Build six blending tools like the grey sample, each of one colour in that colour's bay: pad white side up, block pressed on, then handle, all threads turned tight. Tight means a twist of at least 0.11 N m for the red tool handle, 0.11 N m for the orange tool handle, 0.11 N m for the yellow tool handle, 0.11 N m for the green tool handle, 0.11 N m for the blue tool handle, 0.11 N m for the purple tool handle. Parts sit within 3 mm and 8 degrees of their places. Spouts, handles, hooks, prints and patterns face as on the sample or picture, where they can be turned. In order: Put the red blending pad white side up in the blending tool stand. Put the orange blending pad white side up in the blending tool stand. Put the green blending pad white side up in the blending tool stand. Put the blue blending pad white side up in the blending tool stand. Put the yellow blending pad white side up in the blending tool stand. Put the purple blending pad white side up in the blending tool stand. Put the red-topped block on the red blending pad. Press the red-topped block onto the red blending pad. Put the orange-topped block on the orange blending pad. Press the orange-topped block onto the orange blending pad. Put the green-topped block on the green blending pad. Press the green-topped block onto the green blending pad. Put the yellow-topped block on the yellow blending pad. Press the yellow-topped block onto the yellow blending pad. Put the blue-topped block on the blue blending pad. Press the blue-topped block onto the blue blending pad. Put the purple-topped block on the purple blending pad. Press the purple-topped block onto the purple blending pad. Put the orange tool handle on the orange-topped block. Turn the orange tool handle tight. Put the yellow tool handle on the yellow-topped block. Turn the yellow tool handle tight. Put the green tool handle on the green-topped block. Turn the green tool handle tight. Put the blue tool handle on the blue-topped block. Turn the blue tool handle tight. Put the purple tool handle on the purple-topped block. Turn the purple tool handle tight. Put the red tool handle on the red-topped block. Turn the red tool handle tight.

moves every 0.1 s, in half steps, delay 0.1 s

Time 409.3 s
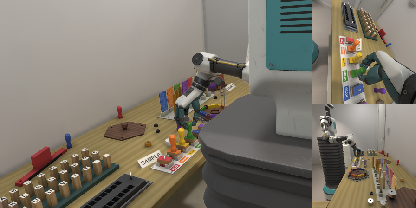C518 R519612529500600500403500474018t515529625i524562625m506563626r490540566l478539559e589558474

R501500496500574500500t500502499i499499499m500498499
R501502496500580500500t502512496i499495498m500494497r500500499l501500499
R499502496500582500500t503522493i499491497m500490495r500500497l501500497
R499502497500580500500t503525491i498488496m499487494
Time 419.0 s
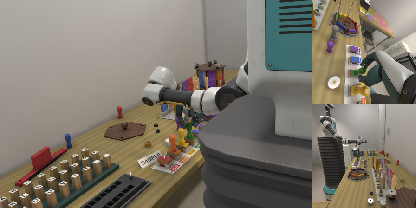C518 R519612529500600499585501552031t515523624i524569625m506570626r490542558l478541553e549566454

R501496498502386501500r500498504l500500503
R499496497502386501500
R501496498500386500500l500500502
R501498498500386500500r500500502l501499502
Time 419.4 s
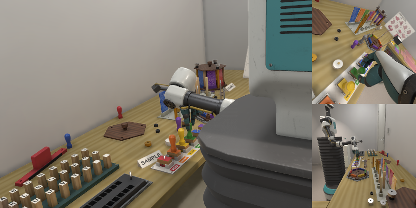C518 R519612529500600500519500598033t515523624i524570625m506571626r490539564l478540557e570575447

R499498497499386502500
R499496497499388502500r500501501
R498496499499396502500r500501501
R498496499499400502500
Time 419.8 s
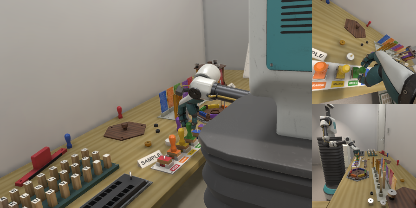C518 R519612529501600500441500581033t515523624i524570625m507571626r490539565l479539559e591571454

R500496500497404501500
R500496500497406501500
R500496500497408501500
R498494499497410501500
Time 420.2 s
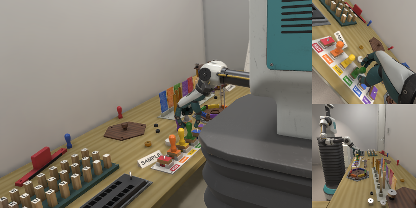C518 R519612529501600501401501515033t515523624i524570625m507571626r490540566l479539559e596560470

R498494499497416501500
R498494499497444501500
hold
R501496496
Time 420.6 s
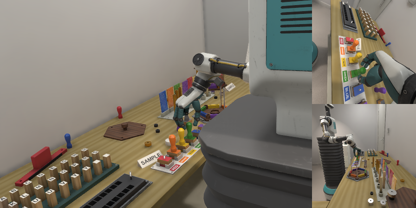C518 R519612529500600500405500468033t515523624i524570625m507571626r490540566l479539559e587557475

hold
Rt500504500i500495500m500494500
R501496498500502500500
R499496497500504500500t500504500i500494500m500494500
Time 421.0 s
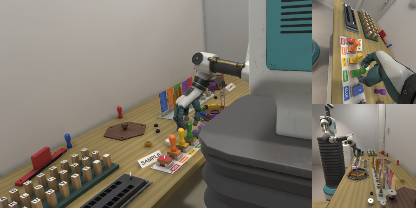C518 R519611529500600500406500467028t515525624i524568626m507568626r490540566l479539559e587557475

R499496497502504501500t500504500i500494500m500494499
R501496498502510501500i500494500m500494500
R503498499501536498500t500504500i499494500m500494500
R501500498501562498500t500499500i499494500m500500499
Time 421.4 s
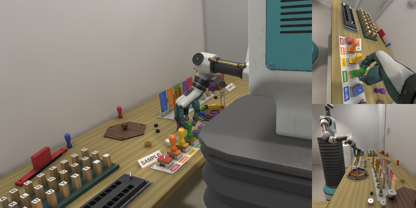C518 R519611529499600500404500471018t515528624i524562626m507562626r490540566l479539559e588558475

R501502496500576500500t500502500i500498500m500498499
R501502496500582500500t501512497i499495498m499493497r500500498l500500499
R501502496500582500500t503522493i498492496m499488495r500500497l500500497
R501504498500582500500t504527490i498489495m499486494l501500497
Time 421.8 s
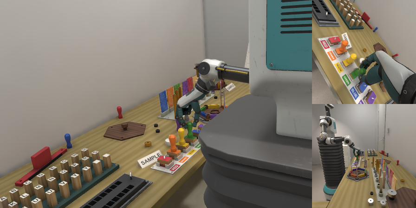C518 R519611529500600500404500528016t514529624i524558626m506561625r490540565l479539559e598563465

R501504498500580500500t504525491r500500497
R501506498501582498500i498488496m499485494r500500497l501501498
R501506496501582498500t503524491l501500498
R501506496501580498500r500500497l500500498
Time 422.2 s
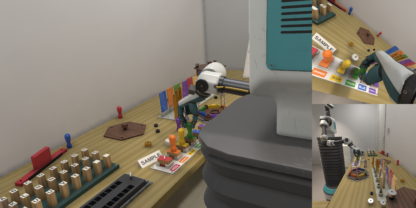C518 R519612529500600500435500576014t515530624i524558625m506561625r490540561l479540556e592571455

R501508496499582497500i497488495l500500498
R501508496499582497500
R501506496499582497500m500486494r500501498l500501498
R501506496499582497500
